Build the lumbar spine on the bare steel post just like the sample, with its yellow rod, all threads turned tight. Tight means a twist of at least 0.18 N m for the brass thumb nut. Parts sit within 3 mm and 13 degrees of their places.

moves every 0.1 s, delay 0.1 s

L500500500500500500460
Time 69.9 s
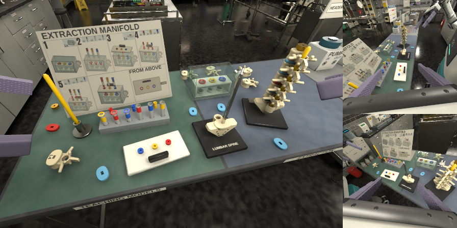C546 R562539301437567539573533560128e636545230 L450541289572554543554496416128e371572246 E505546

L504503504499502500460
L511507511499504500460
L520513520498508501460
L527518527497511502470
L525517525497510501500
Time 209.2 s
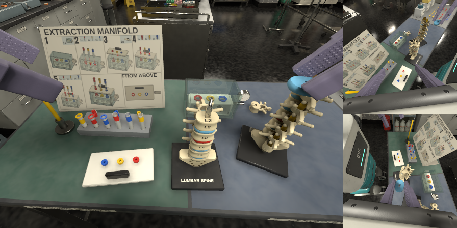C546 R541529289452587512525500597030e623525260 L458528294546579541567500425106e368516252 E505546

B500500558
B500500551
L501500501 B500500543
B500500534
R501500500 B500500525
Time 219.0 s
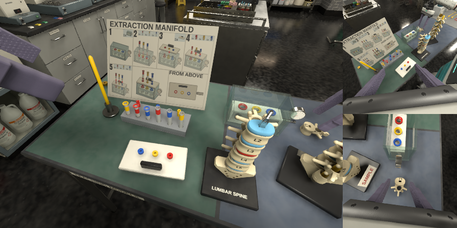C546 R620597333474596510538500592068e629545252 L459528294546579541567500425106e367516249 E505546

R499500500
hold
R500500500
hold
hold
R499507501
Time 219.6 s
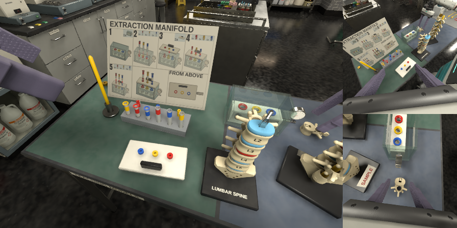C546 R620597333475596511538500592068e629545252 L459528294546579541567500425106e367516249 E505546

R499515502
R499522502499499500500
R498524501
R497520501
R498514501
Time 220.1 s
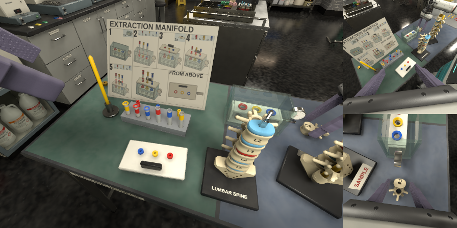C546 R619606334474596510538501593068e629548253 L459528294546579541567500425106e367516249 E505546

R499507500
R499503500
hold
R500500500
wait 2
R500500500500500500460
R500500500500500500460
R500500500500500500460
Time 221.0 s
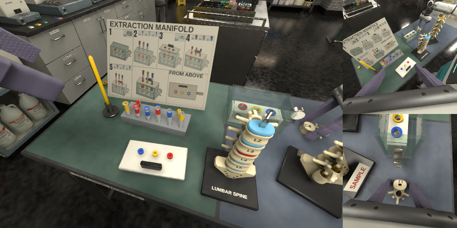C546 R618610334474596510538501593068e628549253 L459528294546579541567500425106e367516249 E505546

hold
R500500500500500500460
R500500500500500500460
R500500500500500500490
R500500500500500500490
R500494500500500500490
R500483499
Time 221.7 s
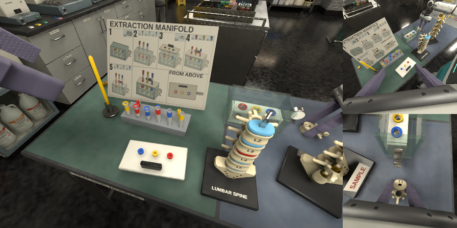C546 R618610334474596510538501593041e628549253 L459528294546579541567500425106e367516249 E505546

R501469495501496499500
R502458487500490498500
R501454482500486497500
R498458481500483497500
R494462481500482498500
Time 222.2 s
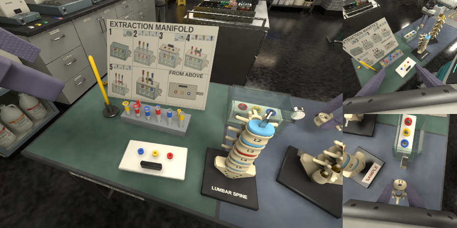C546 R619592329476597508525499597041e630543251 L459528294546579541567500425106e367516249 E505546

R490463483500482498500
R484463486500482498500e499485505
R478464490499482499500e496479508 Le499500499
R473464493499481500500e494475510
R469464494499481501500e492474512
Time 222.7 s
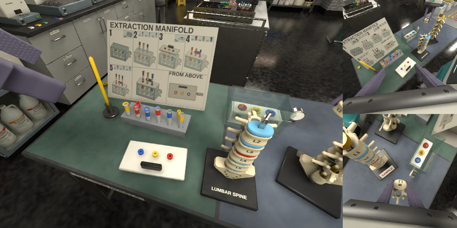C546 R612572321479598500491498600041e630536252 L459528295546579541567500425106e367516249 E505546

R464464495499482501500e489472515
R462466496499482501500e487469514
R460468496498482501500e484467514
R459469495498482502500e483467511
R459472493499482502500e482469510
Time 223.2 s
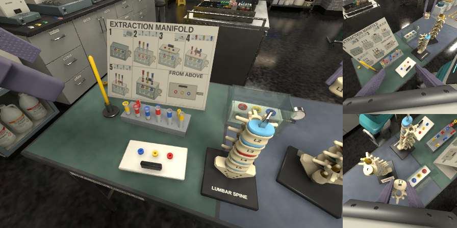C546 R594554318479597492460499592041e623519259 L459528294546579541567500425106e367516249 E505546

R458475490499482501500e482473509
R458478487498481501500e481475509
R459482485498481501500e482478508
R461485482499482501500e483479504
R462488479499482500500e483476499
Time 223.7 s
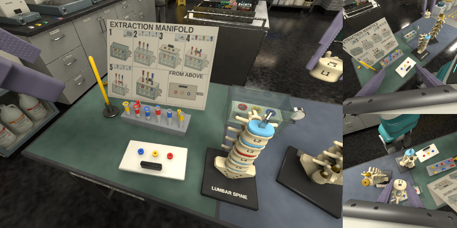C546 R572540313482597482430500572041e613504264 L459528294546579541567500425106e367516249 E505546

R462491477499482500500e483474496
R462494475499482501500e484480499
R464498474499482501500e487489502
R466503475500483501500e488494505
R473507480500487501500e492497505
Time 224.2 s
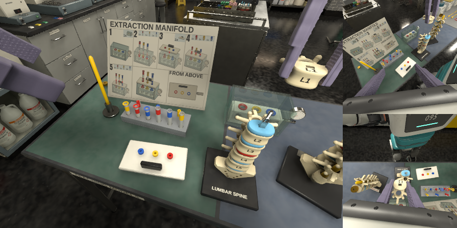C546 R549535299490596475409501540041e604493264 L459528294546579541567500425106e367516249 E505546

R483510487499492500500
R492511494499496500500
R497510498
R499507500
R500504500
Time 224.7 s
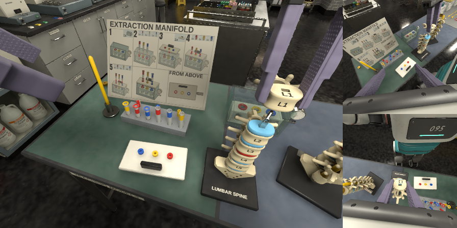C546 R540540293494596473404502527041e602493266 L459528294546579541567500425106e367516249 E505546

hold
hold
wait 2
R500503500500500501500
R500506500
R501506500
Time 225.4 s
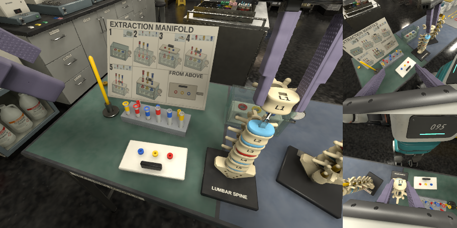C546 R540542293493596474404501527041e602494266 L459528294546579541567500425106e367516249 E505546

R500504500
R500502501
R500501502
R500501499
R499501497
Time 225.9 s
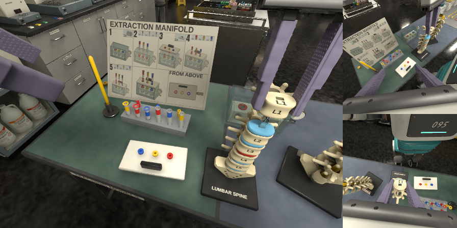C546 R540544293493596473404501527041e603495267 L459528294546579541567500425106e367516249 E505546

R500501499
R500500502500499500500
R501501503
hold
hold
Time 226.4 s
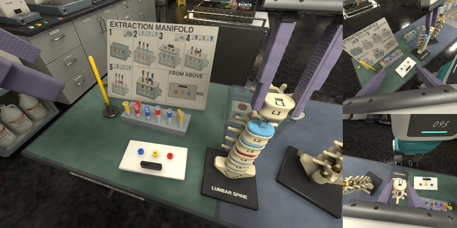C546 R540544293493596473403501526041e603495267 L459528294546579541567500425106e367516249 E505546

R501501502
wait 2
R500504501499500501500
R500508500498500501500
R500510500499499500500
R500509500500498500500
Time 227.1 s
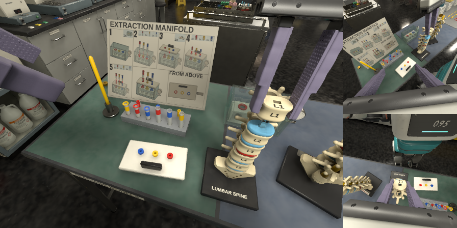C546 R540546293492596472403500526041e604496268 L459528294546579541567500425106e367516249 E505546

R500506500500498500500e500500500
R500504500e500499499
R500503499500503500500e502499498
R500502499500505500500
R500502499
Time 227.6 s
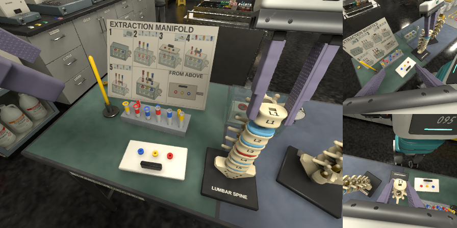C546 R540550293493595471403500526041e604497268 L459528294546579541567500425106e367516249 E505546

R500502500500499500500
R500502500
hold
hold
hold
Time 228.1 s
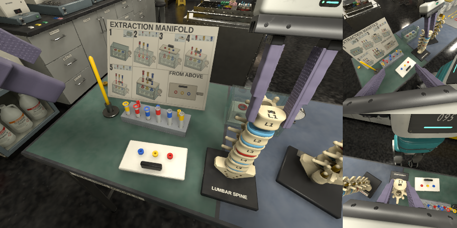C546 R540551293492596471404500527041e605497268 L459528294546579541567500425106e367516249 E505546

R500499500501500500500
R500500500502500499500
R500504500502500499500
R500508500
R501507500
R501504500
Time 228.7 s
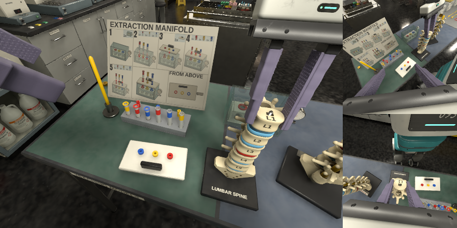C546 R540552293493596474404501527041e605498268 L459528294546579541567500425106e367516249 E505546

hold
hold
R500501499500500500524
hold
hold
hold
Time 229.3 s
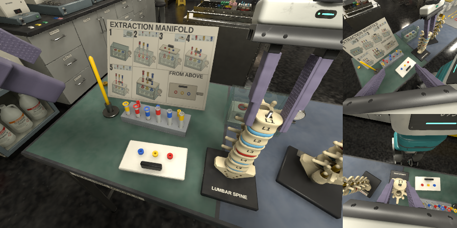C546 R540553292493596474404500527041e606498267 L459528294546579541567500425106e367516249 E505546

R500501500
hold
R500498501
R501488503
R501476506500501501500
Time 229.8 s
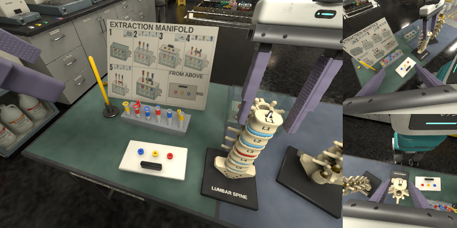C546 R540553293493596474404500527065e605498268 L459528294546579541567500425106e367516249 E505546

R501467507498507501500e493489496
R502465506496513501500e493488495
R501474503495516502500e498492495
R499485500495518502500
R499492498495518503500
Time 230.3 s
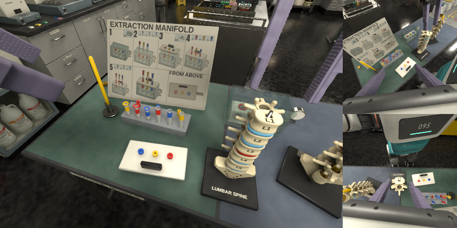C546 R541537295485594470411500545065e603493266 L459528294546579541567500425106e367516249 E505546

R498495497495518503500
R498497497496518504500
R498497497496518504500
R498498497496518504500
R497499497496518505500e514503484
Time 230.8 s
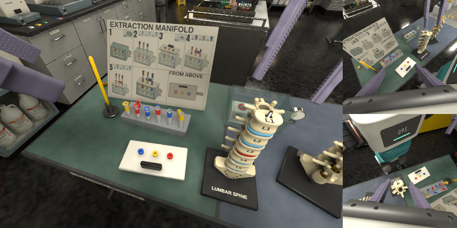C546 R540535294470590470429500571065e609495261 L459528294546579541567500425106e367516249 E505546

R497499497497518505500
R498499497497518505500
R498499497497518505500
R498500497498518505500
R498499497499518505500
